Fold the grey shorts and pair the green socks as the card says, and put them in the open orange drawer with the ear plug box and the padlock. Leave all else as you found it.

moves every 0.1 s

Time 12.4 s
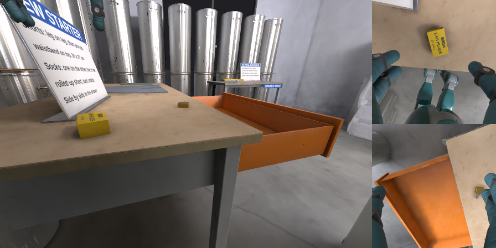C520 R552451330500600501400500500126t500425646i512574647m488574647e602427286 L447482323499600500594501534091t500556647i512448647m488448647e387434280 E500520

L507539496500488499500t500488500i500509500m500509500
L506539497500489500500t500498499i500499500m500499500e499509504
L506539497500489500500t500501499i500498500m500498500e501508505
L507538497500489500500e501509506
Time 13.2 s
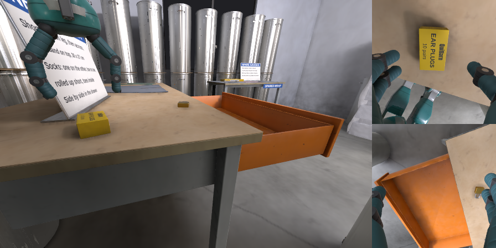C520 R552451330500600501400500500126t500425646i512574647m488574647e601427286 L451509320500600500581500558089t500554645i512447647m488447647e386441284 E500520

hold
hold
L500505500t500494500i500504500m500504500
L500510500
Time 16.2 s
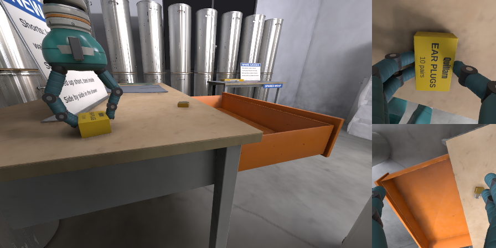C520 R552451330500600501400500500126t500425646i512574647m488574647e601427286 L451522320500600500581500559045t500532645i512469646m488469647e387447286 E500520

hold
hold
Lm500506499
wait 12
L500491500
L501482500e500488496
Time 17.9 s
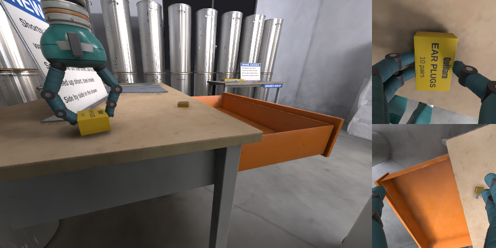C520 R552451330500600501400500500126t500425646i512574647m488574647e602427286 L451520320500600500581500559045t500532645i512469646m488469647e386446286 E500520

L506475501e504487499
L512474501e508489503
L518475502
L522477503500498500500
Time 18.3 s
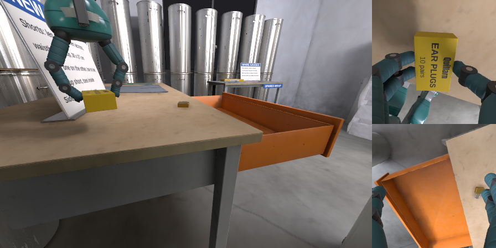C520 R552451330500600501400500500126t500425646i512574647m488574647e601427286 L457509321500600500581500559045t500532645i512469646m488469647e390441287 E500520

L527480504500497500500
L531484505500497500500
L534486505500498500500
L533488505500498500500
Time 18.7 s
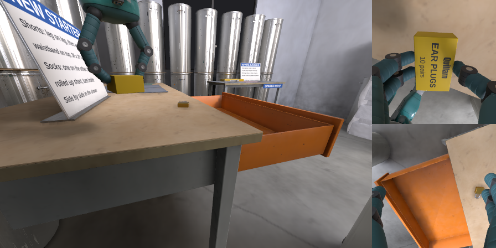C520 R552451330500600501400500500126t500425646i512574647m488574647e601427286 L470502323500600500578500562045t500532645i512469646m488469647e400438294 E500520

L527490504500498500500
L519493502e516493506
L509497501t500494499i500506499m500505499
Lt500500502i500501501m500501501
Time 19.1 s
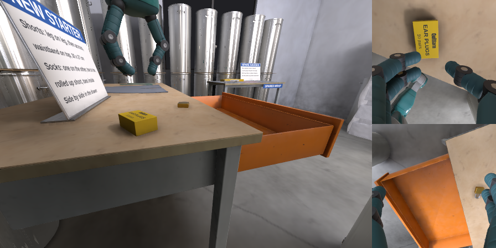C520 R552451330500600501400500500126t500425646i512574647m488574647e601427286 L477500324499600500577500564029t500523644i512476645m488476645e408435297 E500520

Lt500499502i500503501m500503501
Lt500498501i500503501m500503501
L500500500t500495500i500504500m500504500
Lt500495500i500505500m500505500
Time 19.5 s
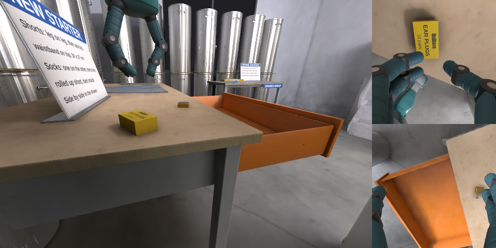C520 R552451330500600501400500500126t500425646i512574647m488574647e602427286 L477500324500600500577500564024t500520645i512479646m488479646e408436297 E500520

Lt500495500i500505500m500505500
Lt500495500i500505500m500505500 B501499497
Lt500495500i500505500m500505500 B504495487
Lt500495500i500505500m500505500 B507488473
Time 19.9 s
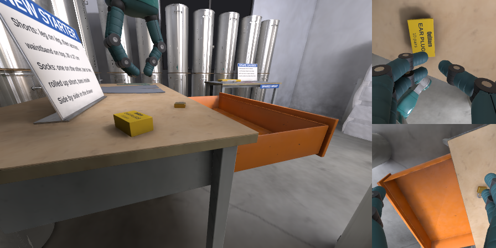C520 R551451330500600501400500500126t500425646i512574647m488574647e601427287 L477500324500600500577500564012t500514645i512485647m488485647e407436296 E500520

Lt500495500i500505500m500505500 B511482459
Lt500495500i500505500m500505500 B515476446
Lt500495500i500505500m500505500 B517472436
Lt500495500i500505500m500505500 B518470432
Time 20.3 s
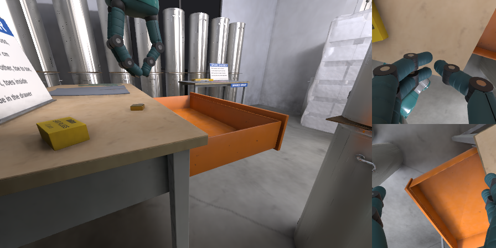C520 R552451330500600501400500500126t500425646i512574647m488574647e598427287 L477500324500600500577500564000t500508645i512491647m488491647e404436293 E500520

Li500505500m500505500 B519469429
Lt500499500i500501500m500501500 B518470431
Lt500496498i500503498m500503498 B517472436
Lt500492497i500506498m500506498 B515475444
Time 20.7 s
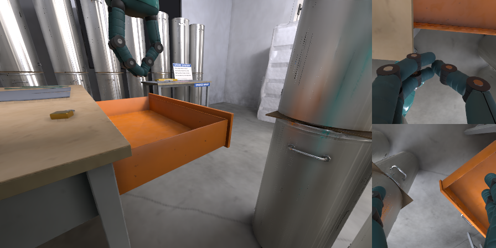C520 R552451330499600501400499500126t500425646i512574647m488574647e598427287 L477500324499600500577501564000t500505645i512494646m488494646e405436294 E500520

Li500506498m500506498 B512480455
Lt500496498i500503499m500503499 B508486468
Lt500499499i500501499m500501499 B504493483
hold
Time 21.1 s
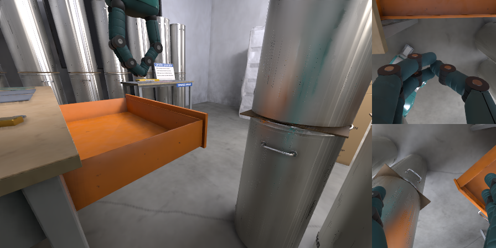C520 R552451330499600501400499500126t500425646i512574647m488574647e601427286 L477500324499600500577501564000t500504645i512495646m488495646e407436297 E500520

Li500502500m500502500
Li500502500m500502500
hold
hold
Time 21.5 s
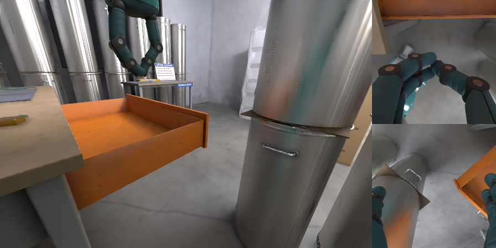C520 R552451330500600501400500500126t500425646i512574647m488574647e601427286 L477500324500600500577500564000t500504645i512495646m488495646e408436297 E500520

hold
hold
L493504506
L486509513500499500500
L479514519500498500500
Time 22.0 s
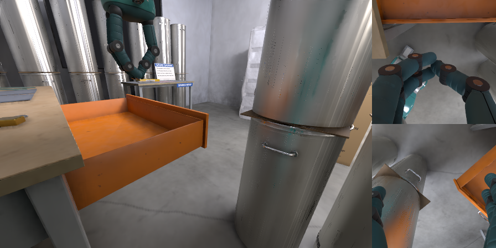C520 R552451330500600501400500500126t500425646i512574647m488574647e601427286 L474502327500600500577500564000t500504645i512495646m488495646e406437297 E500520

L475517522500497500500
L472518524500497500500
L473519524500498500500
L475521522501498500500
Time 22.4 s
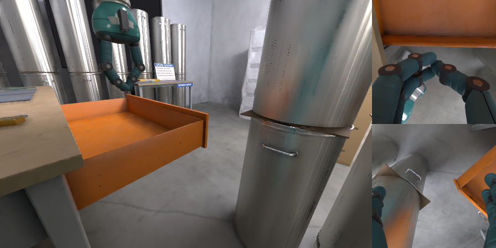C520 R552451330500600501400500500126t500425646i512574647m488574647e602427286 L463509337500600499574500567000t500504645i512495646m488495646e401443296 E500520

L479523519501498500500
L483527515500498500500
L488531512e499512503
L493535508
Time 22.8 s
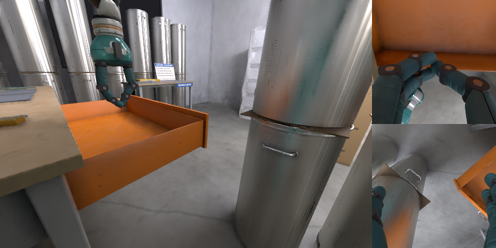C520 R552451330500600501400500500126t500425646i512574647m488574647e602427286 L455521343500600499572500569000t500504645i512495646m488495646e399449297 E500520

L496536504
L498530501
L500521500
L501511500
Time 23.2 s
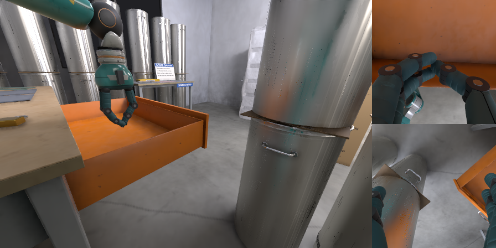C520 R552451330500600501400500500126t500425646i512574647m488574647e602427286 L454535344500600500573500569000t500504645i512495646m488495646e400455298 E500520

L500503500
hold
hold
E502500
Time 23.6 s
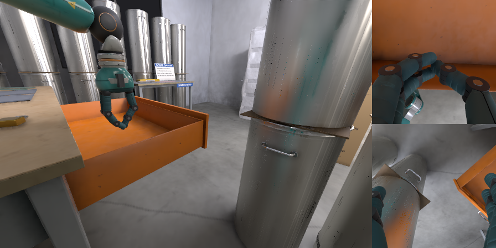C520 R552451330500600501400500500126t500425646i512574647m488574647e602427286 L454535345500600500573500569000t500504645i512495646m488495646e400455298 E500520

E518500
E548500
E580500
E602500
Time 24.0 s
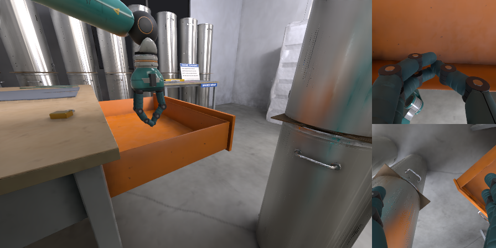C520 R572451317500600501402500522126t500425646i512574647m488574647e612427262 L481535352500600500586500551000t500504645i512495646m488495646e417455319 E513520

E606500
E589500
E557500
hold
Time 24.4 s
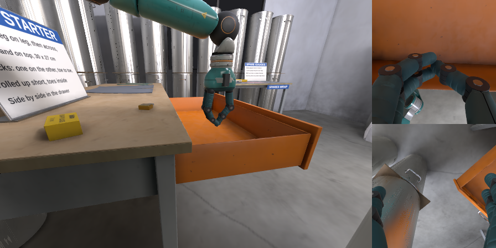C520 R599451285500600501416500555126t500425646i512574647m488574647e616427221 L525535350500600500598500518000t500504645i512495646m488495646e454455342 E533520

hold
hold
hold
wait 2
L499490500i500501499m500501499
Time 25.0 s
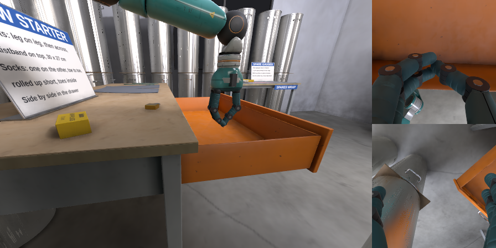C520 R600451283500600501417500556126t500425646i512574647m488574647e616427218 L527535350500600500599500516000t500504645i512495646m488495646e456455343 E534520

L497480501500501500500t500508501i500492501m500492501
L495471503501503500500t500526503i500481502m500481502
L492466504501504500500t500537501i500468501m500468501
L488467505500503500500t500531499
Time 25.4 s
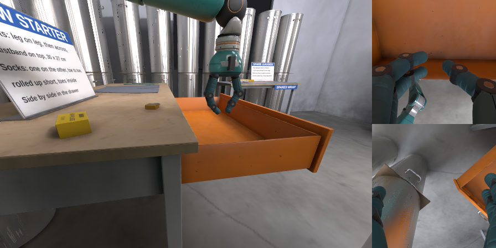C520 R600451283500600501417500556126t500425646i512574647m488574647e616427218 L525524351500600501599500512031t500526647i512478648m488478648e452450342 E534520

L482473506500503500500i500479498m500479498e482485496
L477478508500505500500
L473483510500505501500i500494499m500494499
L469489511500505500500
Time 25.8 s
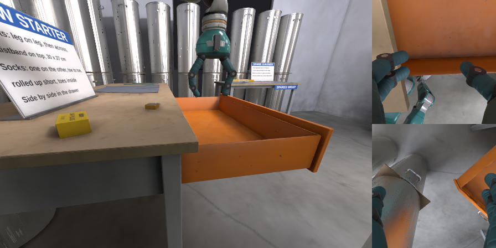C520 R600451283500600501417500556126t500425646i512574647m488574647e616427218 L516513354500600501600500506068t500544645i512458646m488458646e443445340 E534520

L466494512500506500500
L463497513500506501500
L462498514500506501500
L461498514500505500500
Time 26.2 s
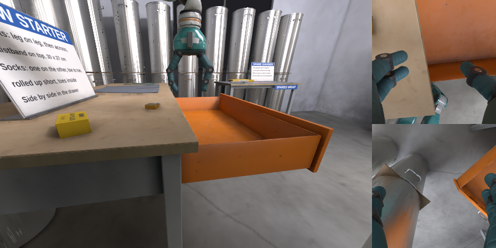C520 R600451283500600501417500556126t500425646i512574647m488574647e616427218 L500511360500600501600500497069t500544645i512458646m488458646e429446337 E534520

L460498513500505500500
L460499513500506500500
L461499514500506501500
L461498514500505501500
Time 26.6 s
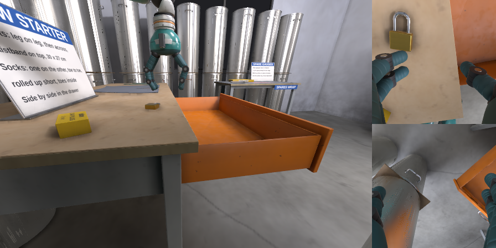C520 R600451283500600501417500556126t500425646i512574647m488574647e616427218 L483511366500600501599500488069t500544645i512458646m488458646e416446332 E534520

L463498513500505500500
L470498510500504500500
L479499507500503500500
L490500503
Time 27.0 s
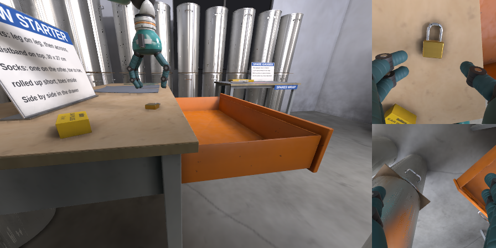C520 R600451283500600501417500556126t500425646i512574647m488574647e616427218 L470510370501600500598499482069t500544645i512458646m488458646e408447328 E534520

hold
hold
L501505500500501501500t500495500i500504500m500504500
L502511500500502501500i500505500m500505500
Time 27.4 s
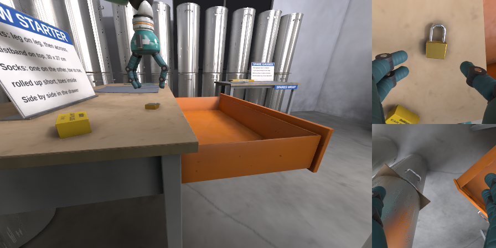C520 R600451283500600501417500556126t500425646i512574647m488574647e616427218 L469511371500600500598500481068t500543645i512458646m488458646e408447328 E534520

L503516499500502501500t500495500
L503520499500503500500t500496500i500503500m500503500e505500503
L502522499t500498500
L502520500t500495500i500504500m500504500
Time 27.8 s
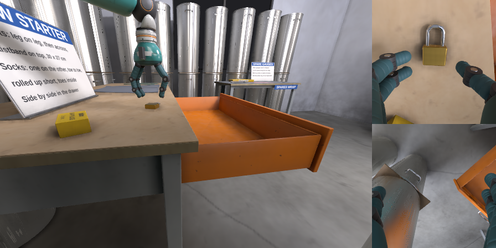C520 R600451283500600501417500556126t500425646i512574647m488574647e616427218 L470519370500600500597500478058t500538645i512463646m488463646e409447329 E534520

L500517500t500501500i500501500m500501500
L500512500t500501500
L500506500i500499500m500499500
hold
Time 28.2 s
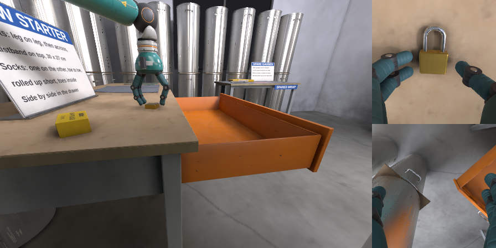C520 R600451283500600501417500556126t500425646i512574647m488574647e616427218 L470524370500600500598500478056t500538645i512464646m488464646e410449330 E534520

hold
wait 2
L500502500
L500503500
L500503500
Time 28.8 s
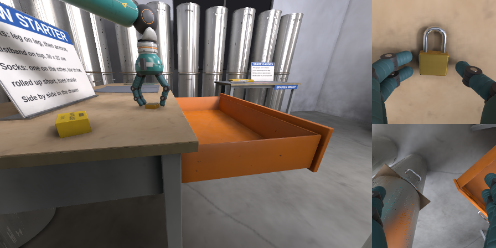C520 R600451283500600501417500556126t500425646i512574647m488574647e616427218 L470525370500600500598500478057t500538645i512464646m488464646e410449330 E534520

L500503500
L500504500
L500504500
L500503500
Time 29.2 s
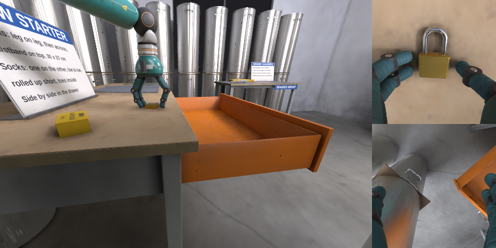C520 R600451283500600501417500556126t500425646i512574647m488574647e616427218 L470527370500600500598500478057t500538645i512464646m488464646e410449330 E534520

L500503500
L500503500
L500500500
hold
hold
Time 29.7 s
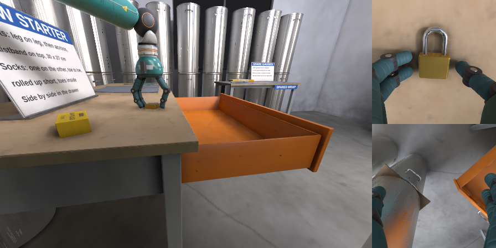C520 R600451283500600501417500556126t500425646i512574647m488574647e616427218 L470527370500600500598500478057t500538645i512464646m488463646e410449330 E534520

hold
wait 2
L499500500t500495500i500505500m500505500
L499499500
Lt500495500i500505500m500505500
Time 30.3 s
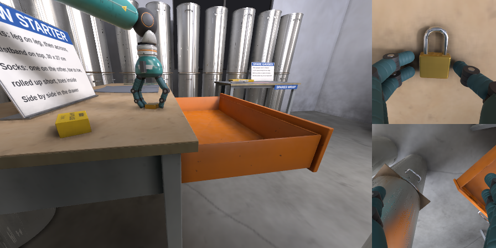C520 R600451283500600501417500556126t500425646i512574647m488574647e616427218 L470527370500600500598500478049t500534645i512467646m488467646e410449330 E534520

Lt500495500i500505500m500505500
Lt500495500i500505500m500505500
Lt500495500i500505500m500505500
Lt500495500i500505500m500505500
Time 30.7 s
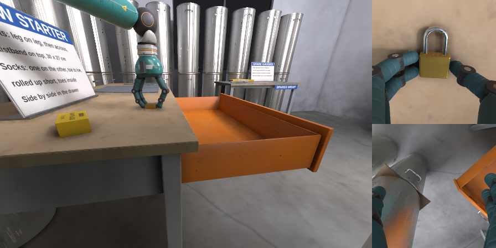C520 R600451283500600501417500556126t500425646i512574647m488574647e616427218 L470526370500600500598500478039t500528645i512473646m488472646e410449330 E534520

Lt500495500i500505500m500505500
Lt500499500i500501500m500500501
Lt500493498i500505499m500504499
Lt500486495i500509497m500510497
Lt500482494i500513496m500514496
Lm500513496
Li500514496m500514496
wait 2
L500498500
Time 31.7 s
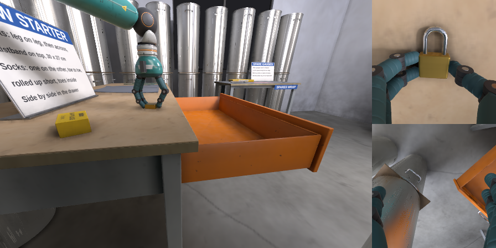C520 R600451283500600501417500556126t500425646i512574647m488574647e616427218 L470527370500600500598500478034t500526645i512474646m488474646e410449330 E534520

L500495500
L501492500
L501491500
L500490500
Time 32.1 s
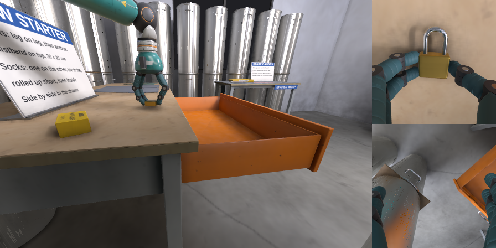C520 R600451283500600501417500556126t500425646i512574647m488574647e616427218 L470523370500600500598500478034t500526645i512474646m488474646e410449329 E534520

L500490500
L501490500
L501491500
L500493500
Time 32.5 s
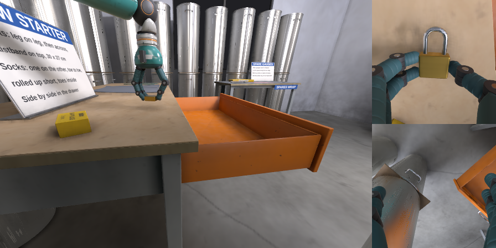C520 R600451283500600501417500556126t500425646i512574647m488574647e616427218 L470519370500600500598500478034t500526645i512474646m488474646e409448329 E534520

L500495500
L500497499
hold
hold
hold
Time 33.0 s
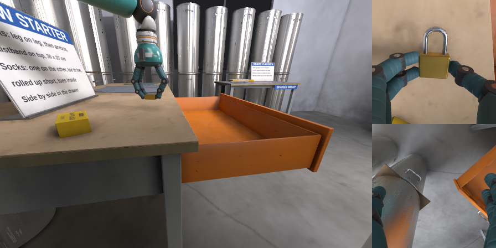C520 R600451283500600501417500556126t500425646i512574647m488574647e616427218 L470518370500600500598500478034t500526645i512474646m488474646e409448329 E534520

L507496499
L515492497500500499500
L524491495
L530494494
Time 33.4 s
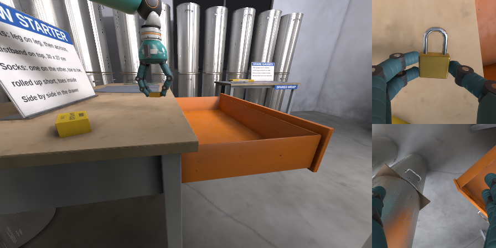C520 R600451283500600501417500556126t500425646i512574647m488574647e616427218 L476516369501600500598499478034t500526645i512474646m488474646e412447331 E534520

L533497495499500500500
L534498495
L534498495e525497510
L534498495e526496509
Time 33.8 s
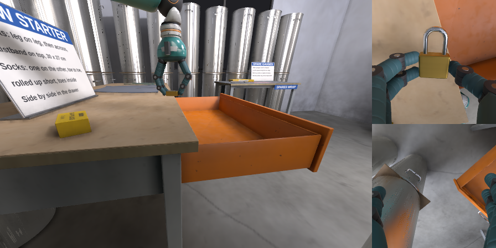C520 R600451283500600501417500556126t500425646i512574647m488574647e616427218 L491515366500600499598499478034t500526645i512474646m488474646e423447336 E534520

L534499495
L534501495
L534501495
L534501495
